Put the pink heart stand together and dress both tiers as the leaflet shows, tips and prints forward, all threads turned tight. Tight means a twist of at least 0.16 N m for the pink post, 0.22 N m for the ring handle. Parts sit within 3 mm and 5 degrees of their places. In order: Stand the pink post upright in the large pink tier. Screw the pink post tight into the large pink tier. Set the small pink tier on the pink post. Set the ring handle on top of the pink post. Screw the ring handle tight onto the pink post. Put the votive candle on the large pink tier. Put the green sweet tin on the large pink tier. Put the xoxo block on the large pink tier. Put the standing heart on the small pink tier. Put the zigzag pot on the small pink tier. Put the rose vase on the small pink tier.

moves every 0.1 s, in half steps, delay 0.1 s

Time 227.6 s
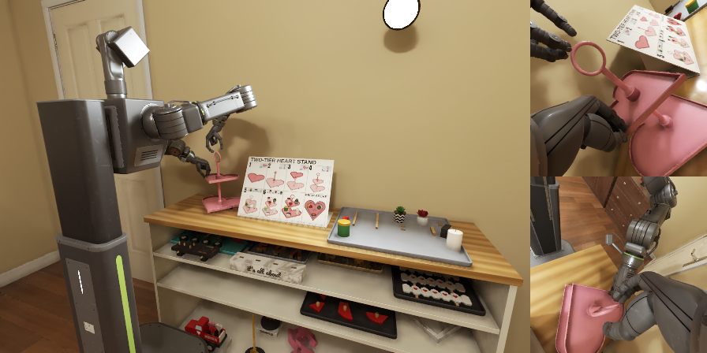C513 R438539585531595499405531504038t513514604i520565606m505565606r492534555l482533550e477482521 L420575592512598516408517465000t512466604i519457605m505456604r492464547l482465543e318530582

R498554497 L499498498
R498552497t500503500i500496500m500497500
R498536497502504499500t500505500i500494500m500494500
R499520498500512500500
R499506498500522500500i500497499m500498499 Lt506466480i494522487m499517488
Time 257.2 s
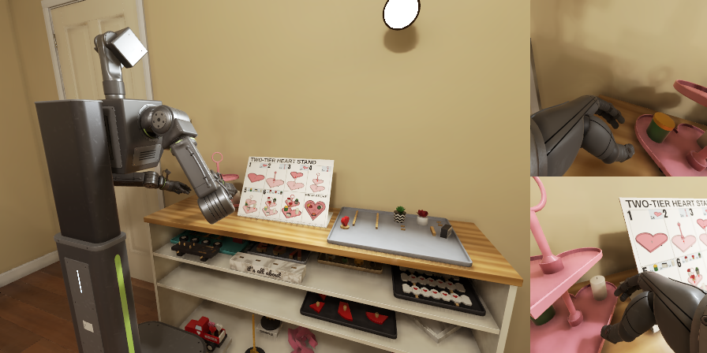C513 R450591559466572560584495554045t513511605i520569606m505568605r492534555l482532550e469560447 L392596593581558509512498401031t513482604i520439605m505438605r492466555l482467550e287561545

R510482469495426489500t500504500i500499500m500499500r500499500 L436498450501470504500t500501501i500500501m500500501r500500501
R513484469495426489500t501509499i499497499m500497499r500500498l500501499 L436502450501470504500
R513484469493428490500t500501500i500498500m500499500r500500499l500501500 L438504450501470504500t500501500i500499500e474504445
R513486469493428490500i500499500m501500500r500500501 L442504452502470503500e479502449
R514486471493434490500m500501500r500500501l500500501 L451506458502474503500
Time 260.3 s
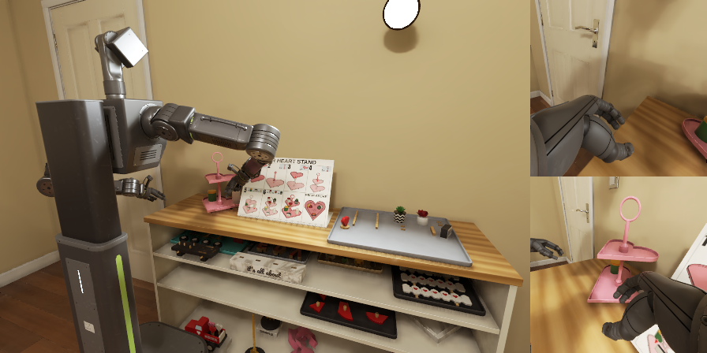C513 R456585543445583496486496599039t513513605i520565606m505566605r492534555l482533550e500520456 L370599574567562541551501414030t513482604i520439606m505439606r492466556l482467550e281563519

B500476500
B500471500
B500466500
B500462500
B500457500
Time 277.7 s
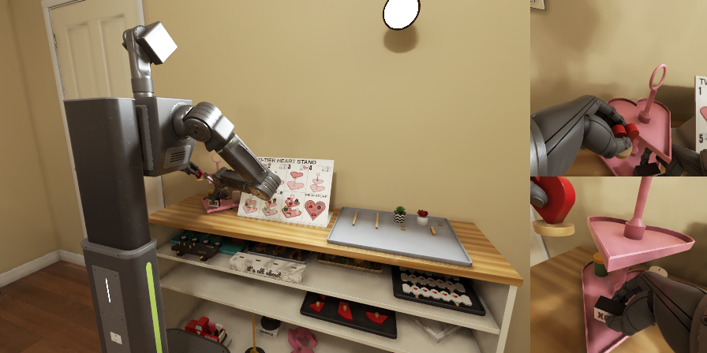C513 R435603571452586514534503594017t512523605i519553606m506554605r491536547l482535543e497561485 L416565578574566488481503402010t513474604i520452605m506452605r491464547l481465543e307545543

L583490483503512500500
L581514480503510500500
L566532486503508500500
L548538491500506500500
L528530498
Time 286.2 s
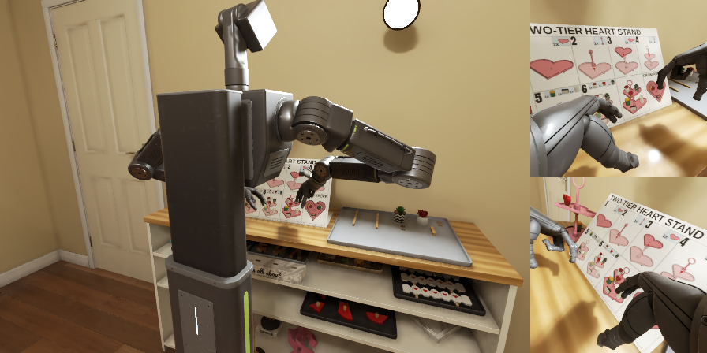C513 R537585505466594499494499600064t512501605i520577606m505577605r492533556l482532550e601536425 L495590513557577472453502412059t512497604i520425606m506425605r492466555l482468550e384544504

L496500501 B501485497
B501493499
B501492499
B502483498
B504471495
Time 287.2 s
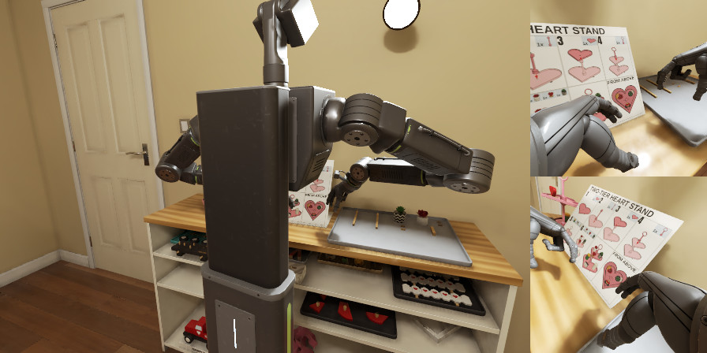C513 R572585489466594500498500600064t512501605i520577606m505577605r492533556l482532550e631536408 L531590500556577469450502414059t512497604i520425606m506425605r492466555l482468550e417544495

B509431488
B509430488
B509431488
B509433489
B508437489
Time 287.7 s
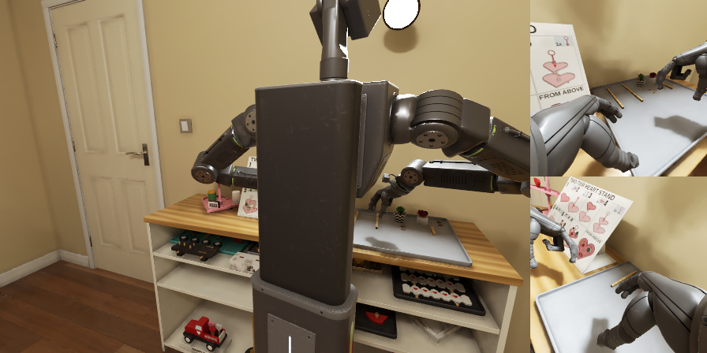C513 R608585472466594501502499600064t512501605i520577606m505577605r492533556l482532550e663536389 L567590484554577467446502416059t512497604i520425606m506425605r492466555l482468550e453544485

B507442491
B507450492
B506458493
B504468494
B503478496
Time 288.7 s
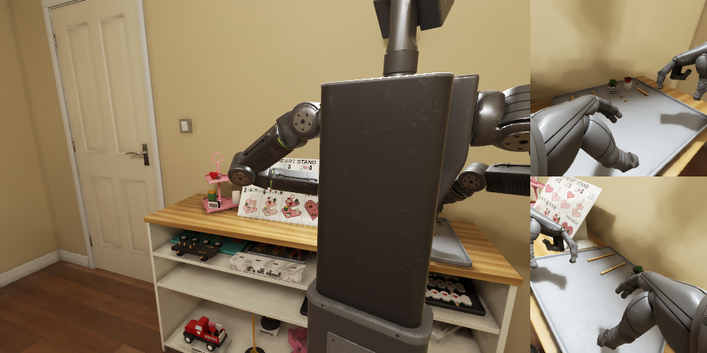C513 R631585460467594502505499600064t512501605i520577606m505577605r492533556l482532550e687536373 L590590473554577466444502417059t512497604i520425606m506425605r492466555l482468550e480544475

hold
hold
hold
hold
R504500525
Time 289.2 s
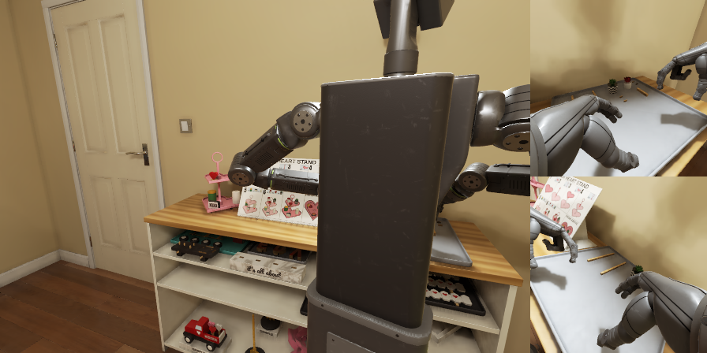C513 R632585460466594502505499600064t512501605i520577606m505577605r492533556l482532550e687536373 L591590473554577466444502417059t512497604i520425606m506425605r492466555l482468550e480544475

R510500556
R519502600
R527502632
R529504653
R531504663
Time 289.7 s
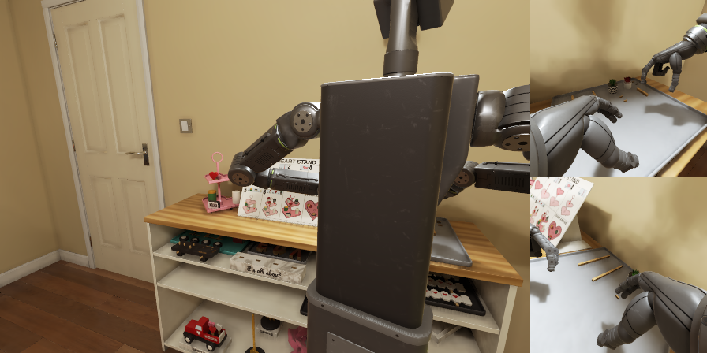C513 R636586479466594501504500600064t512501605i520577606m505577605r492533556l482532550e685538388 L591590473554577466444502417059t512497604i520425606m506425605r492466555l482468550e480544475

R530504665e455492636
R531506663
R529514656
R529522645501500499500
R522528617
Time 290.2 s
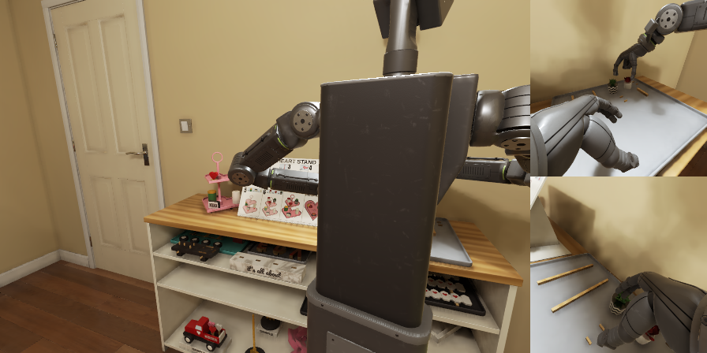C513 R641589511466594501504501600064t512501605i520577606m505577605r492533556l482532550e673537415 L591590473554577466444502417059t512497604i520425606m506425605r492466555l482468550e480544475

R517528584
R510520548
hold
hold
hold
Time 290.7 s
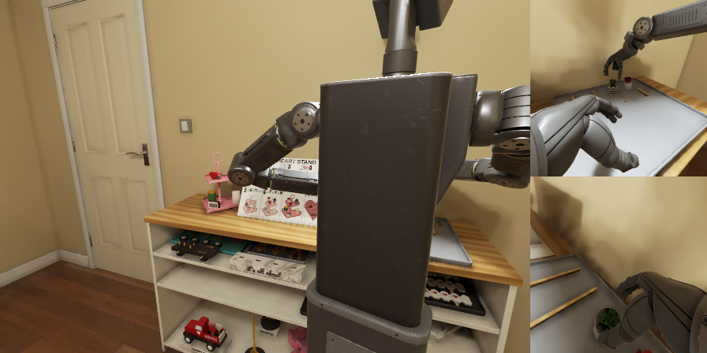C513 R643593522466594501504500600064t512501605i520577606m505577605r492533556l482532550e663537425 L591590473554577466444502417059t512497604i520425606m506425605r492466555l482468550e480544475

hold
hold
R503518497
R503536497501500501500
R503554497
R500558497
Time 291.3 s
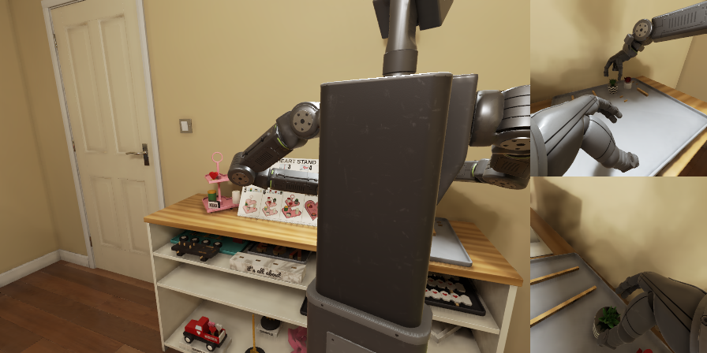C513 R644596522466594501504500600064t512501605i520577606m505577605r492533556l482532550e661539426 L591590473554577466444502417059t512497604i520425606m506425605r492466555l482468550e480544475

R500554497
R500544497
R500528497
hold
hold
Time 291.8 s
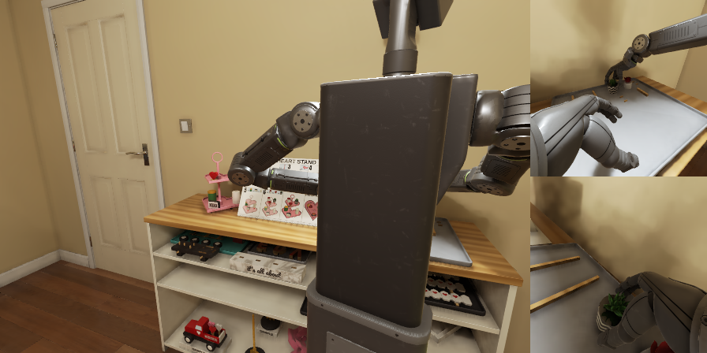C513 R644605522466594502504500600064t512501605i520577606m505577605r492533556l482532550e656542427 L591590473554577466444502417059t512497604i520425606m506425605r492466555l482468550e480544475

Rt500501500i500499500m500498500
Rt500507500i500494500m500492500
Rt500511500i500490500m500488500
Rt500510500i500490500m500488500
Rt500510500i500490500m500495500
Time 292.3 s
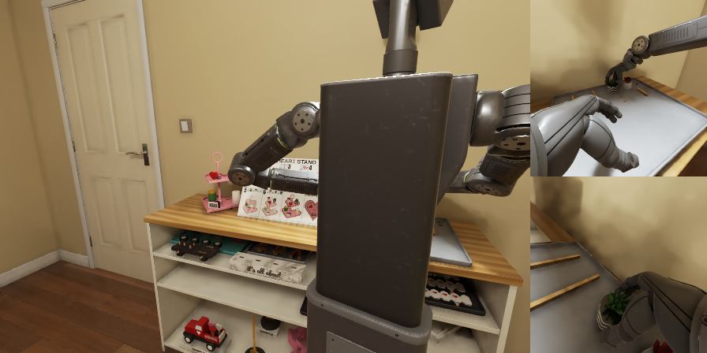C513 R644606522466594502504500600048t513508605i520570606m505569606r492533556l482532550e656543427 L591590473554577466444502417059t512497604i520425606m506425605r492466555l482468550e480544475

Rt500504500i500495500m500494500
Rt500498500i500499500m500499500
Rt501503499i499497499m500496499r500500499
Rt501509499i499495499m500496499r500500498l501501498
Rt501513498i499494499m500495498r500500497
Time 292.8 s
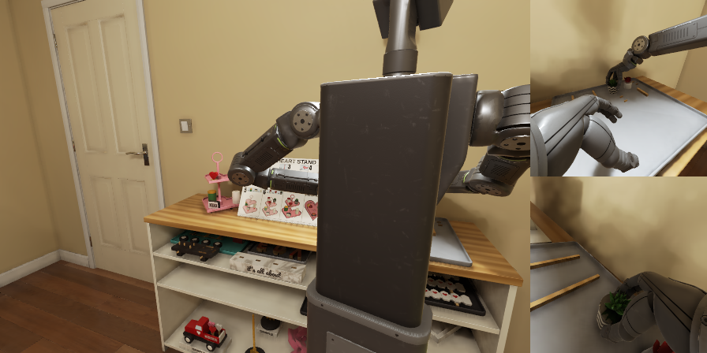C513 R644606522466594502504500600041t513510605i520565606m505564605r492533555l482532550e656543427 L591590473554577466444502417059t512497604i520425606m506425605r492466555l482468550e480544475

hold
Rt500513498i500493499m500493498r500500498l500500498
Rr500500498l500500498
Rr500500498
Ri499493499r500500498l500500498
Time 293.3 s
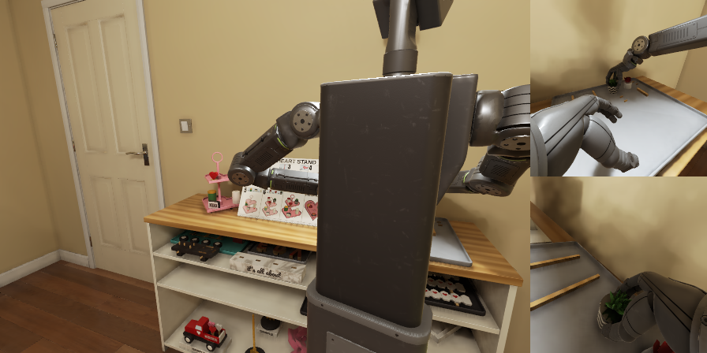C513 R644606522466594502504500600039t512512604i520564605m505563605r492533552l482533546e656543427 L591590473554577466444502417059t512497604i520425606m506425605r492466555l482468550e480544475

hold
Rr500500498l500501498
hold
hold
R500496494r500501498l500501499
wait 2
R500496497
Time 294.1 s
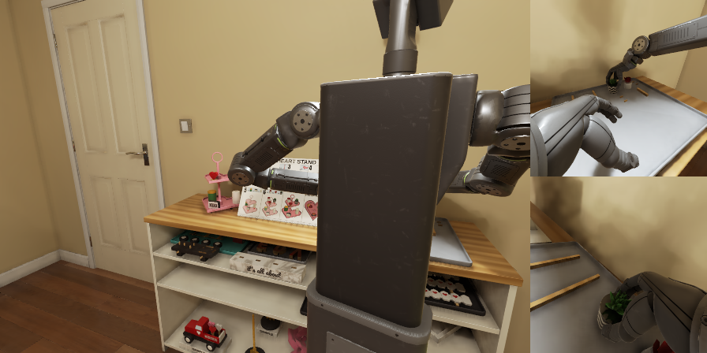C513 R644606522466594502504500600039t512512604i520564605m505563605r492534548l482535543e657543427 L591590473554577466444502417059t512497604i520425606m506425605r492466555l482468550e480544475

R500496497
Rt501513499r500501499
hold
R501486487 L514498505
R500468470 L539498520501502501500
R504448443e581484439 L575496543504504504500
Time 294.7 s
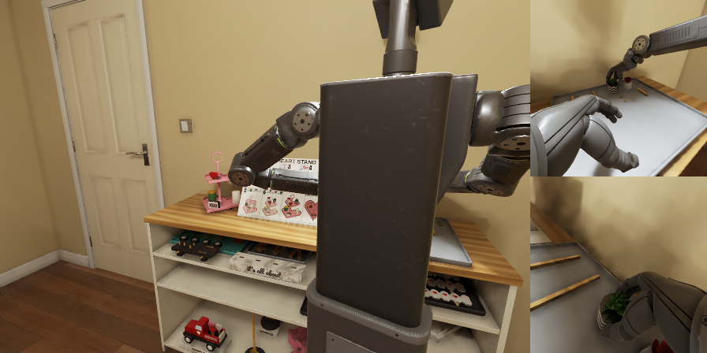C513 R644603520466594502504499600039t512511605i520564605m505563605r492535547l482535543e659542425 L594590475553577465443502418059t512497604i520425606m506425605r492466555l482468550e482545476

R507430413 L611494566504506507500
R509420388 L636494580506508508500
R511414371499498501500 L650492588506508508500
R511412365 L654492590506510508500e661518563
R512410364499496501500 L656490591506508508500e666502559
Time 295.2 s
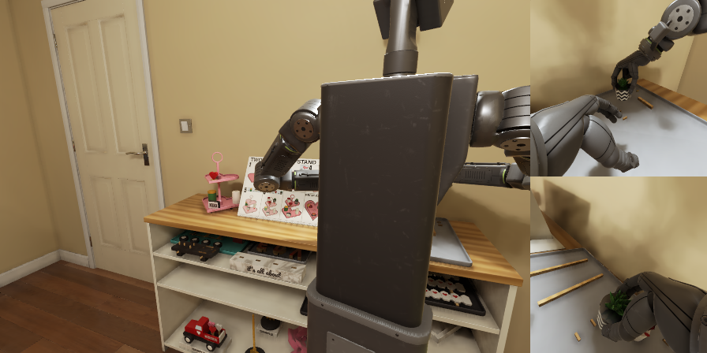C513 R646589501466594502504499600039t512511605i520564605m505563605r492535547l482535543e679537405 L618590490548581465439502420059t512497604i520425606m506425605r492466555l482468550e506554487

R511410365 L654492590506508508500
R512410367 L656494591507508510500
R511414371 L653500585507508510500
R511420377499496501500 L650508580509508508500
R509430394 L630518566507506507500
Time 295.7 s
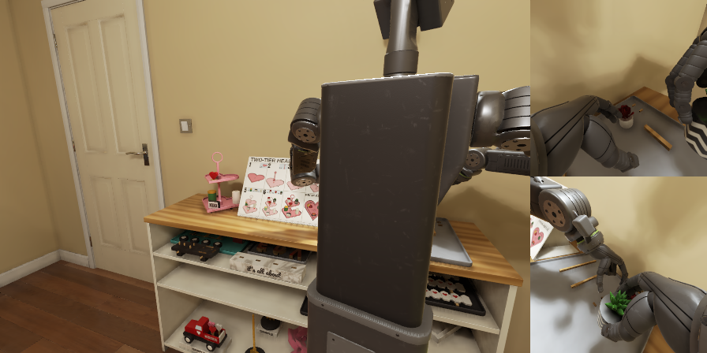C513 R649572475466594502503499600039t512511605i520564605m505563605r492535547l482535543e690528381 L648590508540585465434500425059t512497604i520425606m506425605r492466555l482468550e540550495

R507444416 L602524549506504505500
R502460445 L566524529
R499478469 L533516514
hold
hold
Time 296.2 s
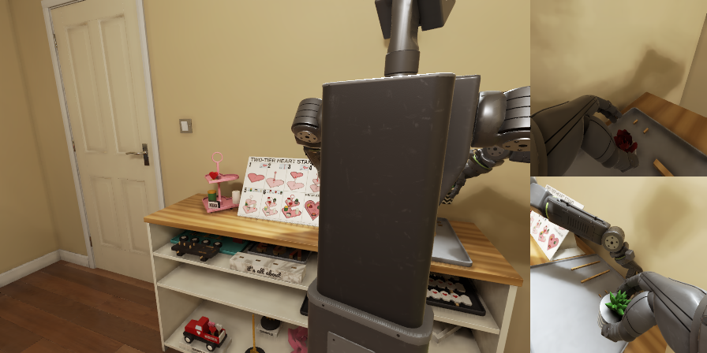C513 R650565464466594501502499600039t512511605i520564605m505563605r492535547l482535543e692523370 L662594514537586466432500426059t512497604i520425606m506425605r492466555l482468550e558546492

hold
hold
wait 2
R496498502
hold
hold
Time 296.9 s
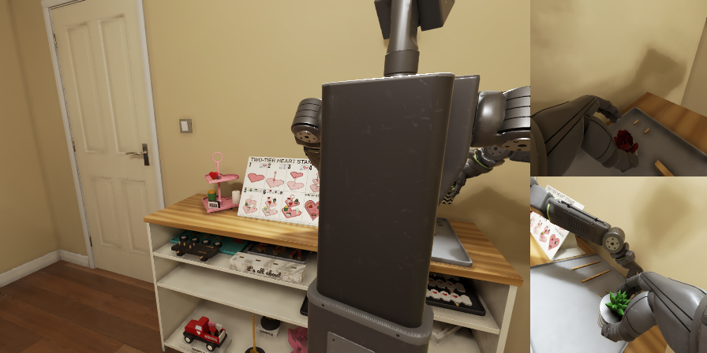C513 R650565464466594501501499600039t512511605i520564605m505563605r492535547l482535543e692523370 L662594514537587466433500426059t512497604i520425606m506425605r492466555l482468550e558546492

Rt502513498m500494499r500501500
hold
hold
L497526500
L497552500
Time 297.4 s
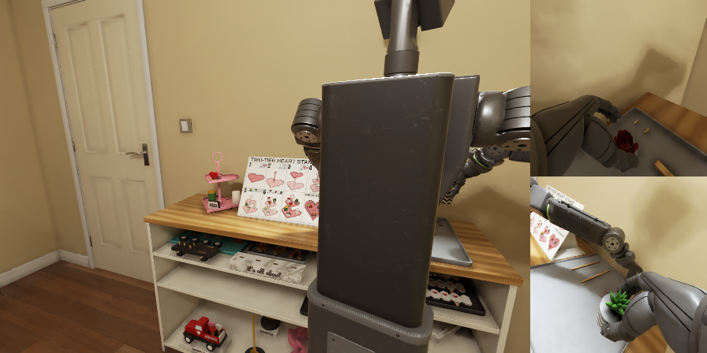C513 R650565464466594501501499600039t513511605i520564605m505563605r492536547l482535543e692523370 L662595514537587466433500426059t512497604i520425606m506425605r492466555l482468550e558546492

L496570499
L496568499
L496548499
hold
hold
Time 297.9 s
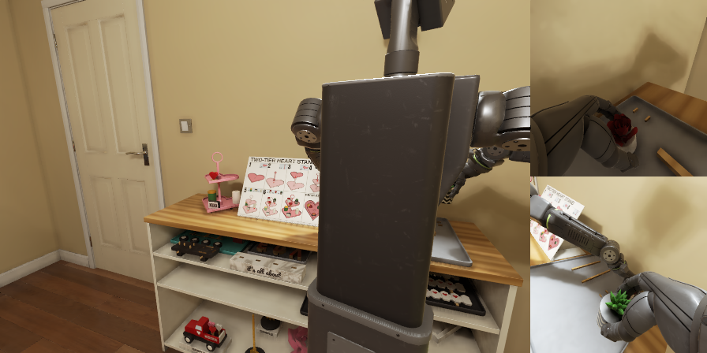C513 R650565464466594501501499600039t513511605i520564605m505563605r492536547l482535543e692523370 L662607515537587466433500426059t512497604i520425606m506425605r492466555l482468550e562549487

Lt500496500i500501500m500503500
Lt500491500i500507500m500508500
Lt500487500i500511500m500512500
Lt500488500i500511500m500512500
Lt500491500i500510500m500506500
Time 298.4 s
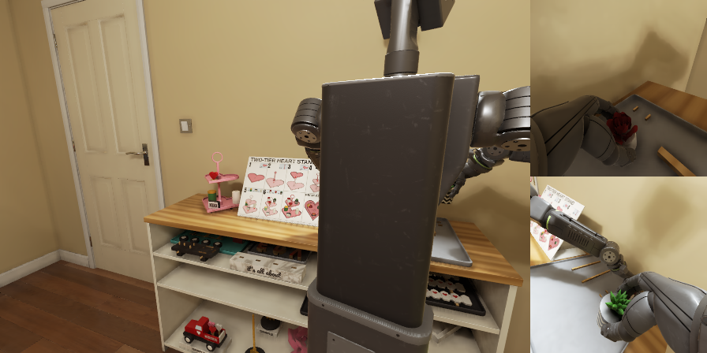C513 R650565464466594501501499600039t513511605i520564605m505563605r492536547l482535543e692523370 L662607515537587466433500426038t513486605i520435606m506436606r492466555l482468550e562550487

Rt500513498 Lt500501500
Lt500499500i500501500m499502499
Lt501494499i500502499m499505499r500500499l500499499
Lt501487498i500503499m499506498r500500497l500500498
Li499505499l501500498
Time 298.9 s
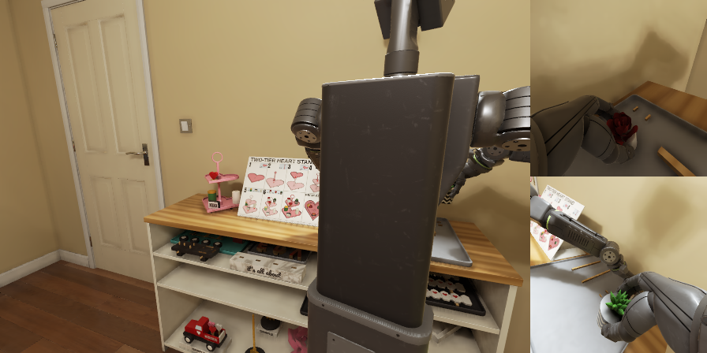C513 R650565464466594501501499600039t513511605i520564605m505563605r492536547l482535543e692523370 L662607515537587466433500426035t513485605i520438605m505438605r492466554l482467550e562550487

Lt501487497i499506499m500507498l501500498
Li499507499r500500498l501500498
Lt500487498r500500498l500500498
Lr500500498l500500498
hold
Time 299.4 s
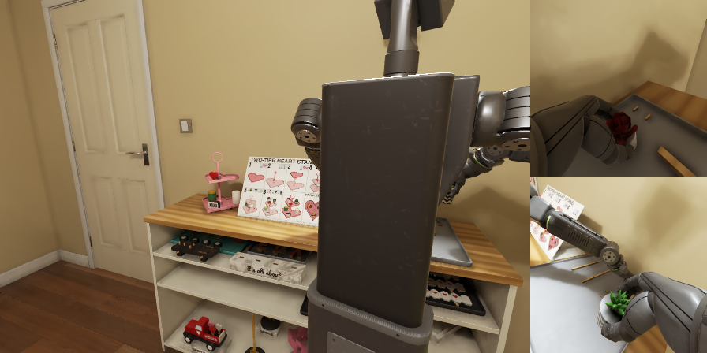C513 R650565464466594501501499600039t513511605i520564605m505563605r492536547l482535543e692523370 L662607515537587466433500426034t512485604i520439605m505439605r492466551l483467546e562550487

Li500506499r500500498l500500498
hold
L488486492500504500500e486494512
L471466478500506500500r499499499l500499499e457496526
L448440459500512500500
L420416439500516500500
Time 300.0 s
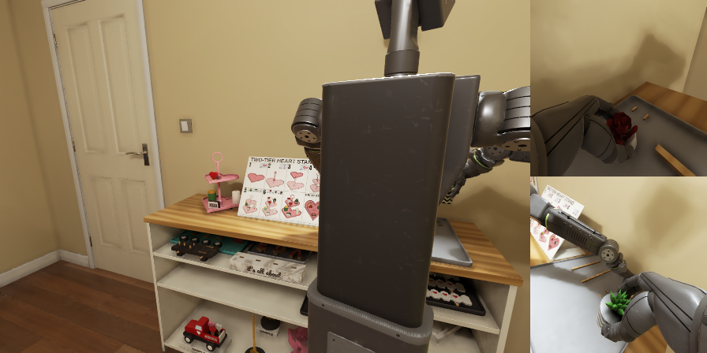C513 R650565464466594501501499600039t513511605i520564605m505563605r492536547l482535543e692523370 L659603512536587466431500428034t512485605i520439605m505439605r492466548l482466544e556549490

R496498499500500500500 L403400425500522500500
L391392417500524500500i499506499r500499499l500499499
L388388415499526501500
L390388413499526501500e392460533
L391392415499526501500e402452529
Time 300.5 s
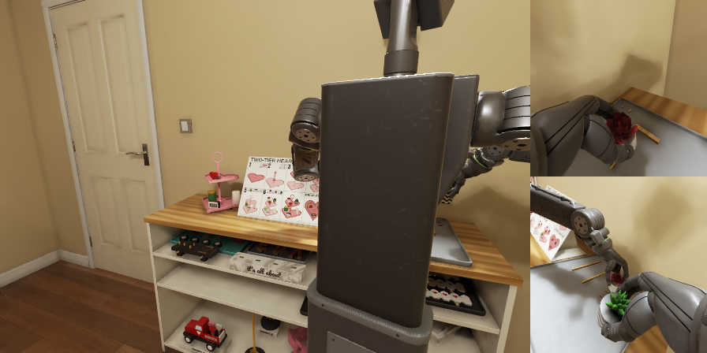C513 R650565464465594501501499600039t513511605i520564605m505563605r492536547l482535543e692523370 L640582497531587461421501439034t512485605i520439605m505439605r492465547l482465543e532546498

L397396417497526500500
L408410428497522500500
L426428442497518500500
L449450461499512501500
L472472477499508501500
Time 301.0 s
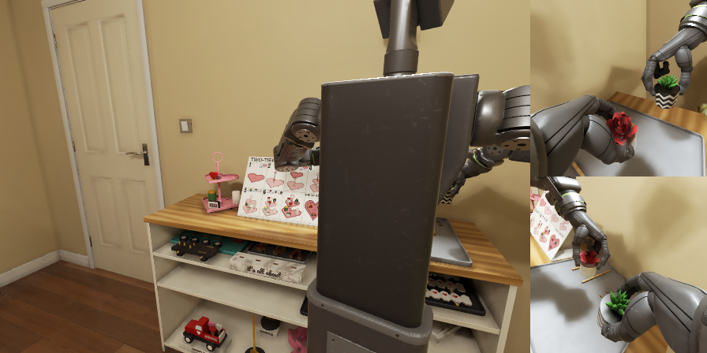C513 R650565464465594501501499600039t513511605i520564605m505563605r492536547l482535543e692523370 L623566483526587457414501450034t512485605i520439605m505439605r492465547l482465543e517538501

hold
hold
hold
hold
B499503500
B498509500
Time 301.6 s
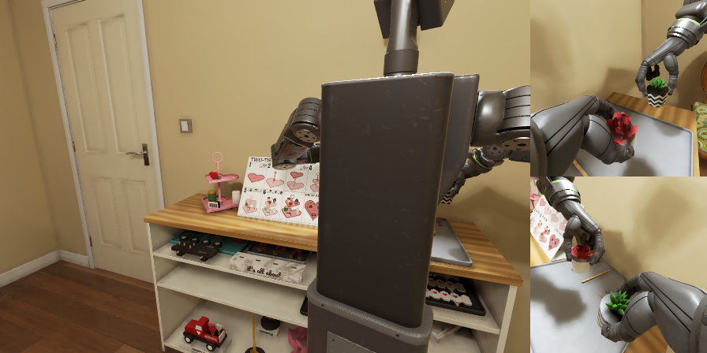C513 R650565464465594501501499600039t513511605i520564605m505563605r492536547l482535543e691523370 L621564482524587456413500451034t512485605i520439605m505439605r492465547l482465543e516537502

B497516500
B496523501
R492498503 L492498503 B495529501
B494535501
B493541501
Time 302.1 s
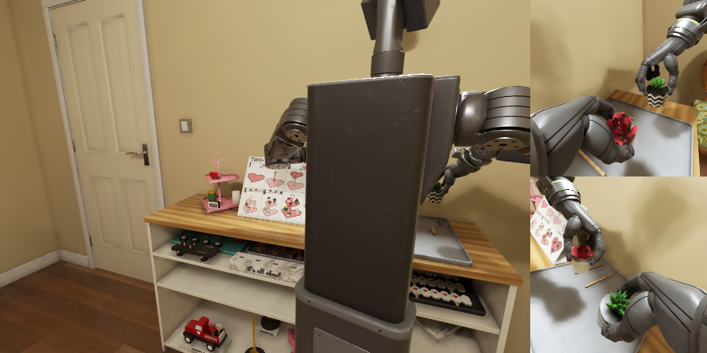C513 R638565470465594501501499600039t513511605i520564605m505563605r492536547l482535543e680523376 L610564488524587456413500451034t512485605i520439605m505439605r492465547l482465543e504537507

B491547502
B490552502
B490556502
B489561501
B488565502
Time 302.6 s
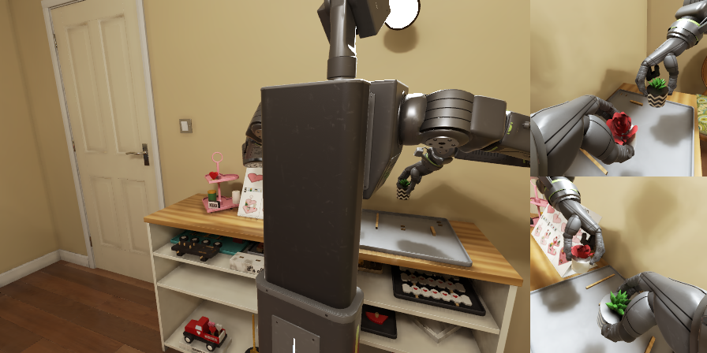C513 R616565480465594501501499600039t513511605i520564605m505563605r492536547l482535543e655523388 L587564498524587456413500451034t512485605i520439605m505439605r492465547l482465543e479537518

B488568502
B488570502
B487573502
B486575503
B486576503
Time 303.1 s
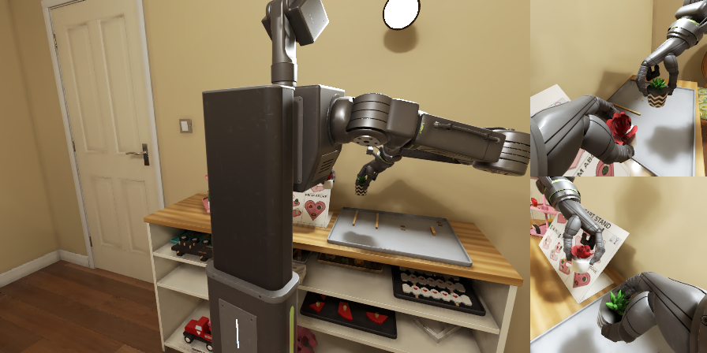C513 R582565496465594500500499600039t513511605i520564605m505563605r492536547l482535543e622523404 L554564513525587457413500450034t512485605i520439605m505439605r492465547l482465543e444537532

Lt502487498i498506499m501506499r500499499 B486577502
B486577502
B486576502
B486574502
B487572502
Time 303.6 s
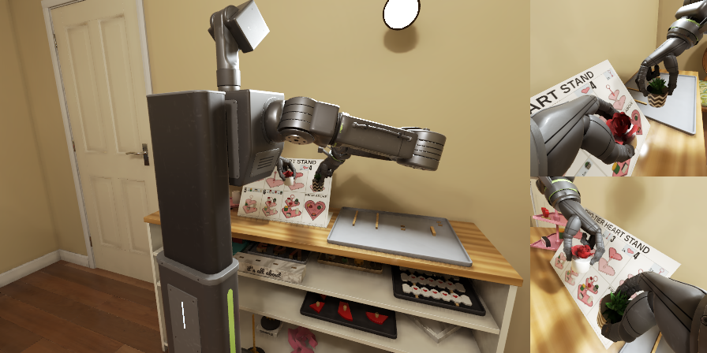C513 R545565512466594500499500600039t513511605i520564605m505563605r492536547l482535543e585523421 L516564529525587457414500449034t513485605i519439605m506438606r492464547l482465543e407537548

B487569502
B488566502
B488563502
B489559502
Lt500487498i500506499 B490555502
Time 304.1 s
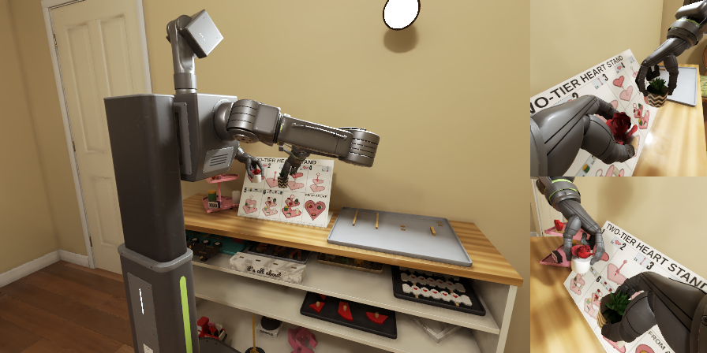C513 R512565526466594500498500600039t513511605i520564605m505563605r492536547l482535543e554523435 L483564543526587457414500449034t513485605i519439605m506438606r492464547l482465543e375537560

B492550502
B492544501
B493538501
B494532501
B496526501
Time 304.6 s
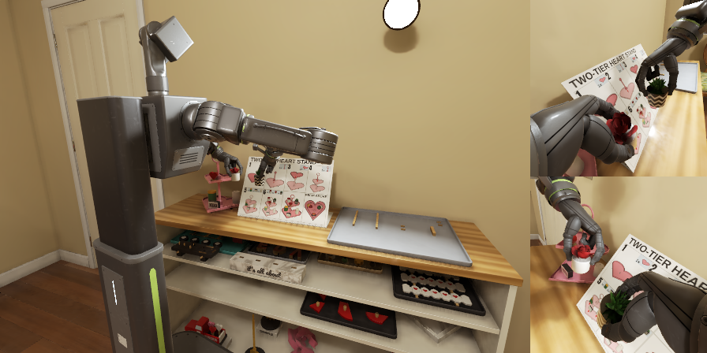C513 R490565536466594500498500600039t513512605i520564605m505563605r492536547l482535543e534523444 L461564553526586457414500448034t512485605i520439605m506438606r492464547l482465543e354537569

B496519501
B498513500
hold
hold
hold
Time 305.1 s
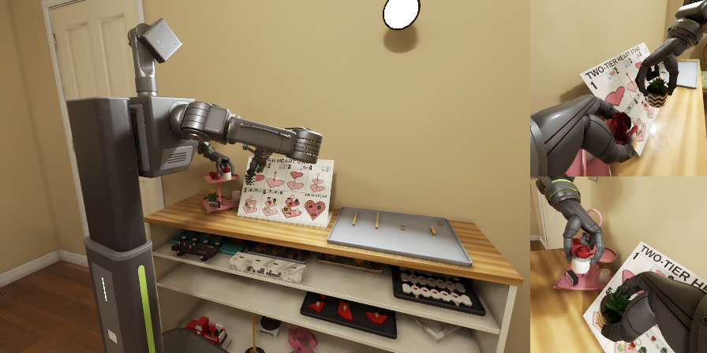C513 R483565539466594500498500600039t513512605i520564605m505563605r492536547l482535543e528523446 L454564556526586457415500448034t512485605i520439605m506438606r492464547l482465543e348537571

hold
L497498497
hold
hold
hold
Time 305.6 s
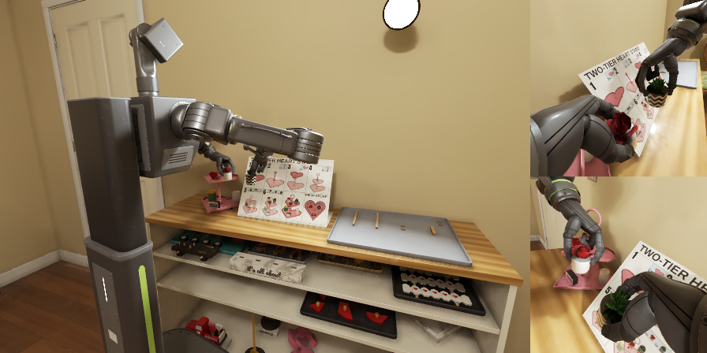C513 R483565539466594500498499600039t513512605i520564605m505563605r492536547l482535543e529523446 L454564556526587457415500448034t512485605i520439605m506438606r492464547l482465543e348537571

Rt499513498
hold
hold
R491490511 L489484500
R484480524 L479466504
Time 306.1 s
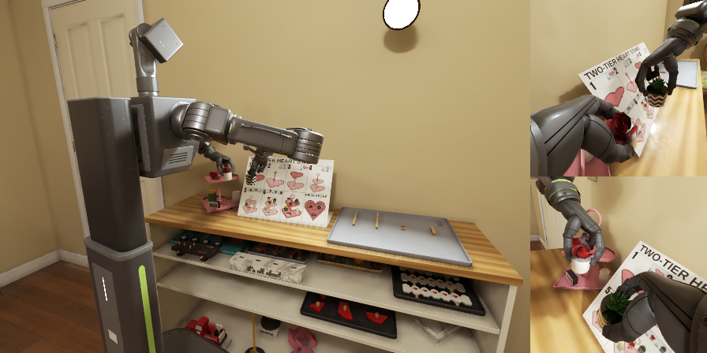C513 R483565539465594500498500600039t511512604i520564605m505563605r492536547l482535543e528523447 L454564556526587457415500448034t512485605i520439605m506438606r492464547l482465543e348537571

R473468547t502513498 L460442511
R463458565 L446424517
R453452578500500497500 L431414524
R446450585 L422410532
R439452589 L416418544
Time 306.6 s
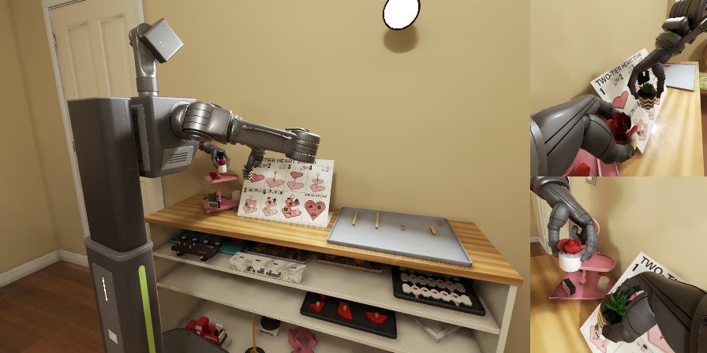C513 R478559550466594499498500600039t512512604i520564605m505563605r492536547l482535543e527523462 L446552559526587457415500448034t512485605i520439605m506438606r492464547l482465543e339528572

R436458592 L414428555
R433470592500500497500 L411446569
R430486592e452494610 L412462579
R433506592e446500602 L416482589
R439524589e442506592 L423500593
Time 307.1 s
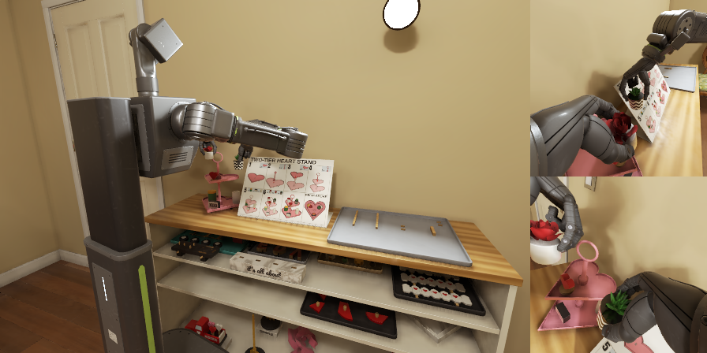C513 R465553569467594498497501600039t512512604i520564605m505563605r492536547l482535543e519523484 L428540571526587457415500448034t512485605i520439605m506438606r492464547l482465543e323518567

R450542586501500499500 L436522592501500501500
R463556582 L452540588
R472562571 L476560581
R480560559501502499500 L497576574
R484548544 L521590561
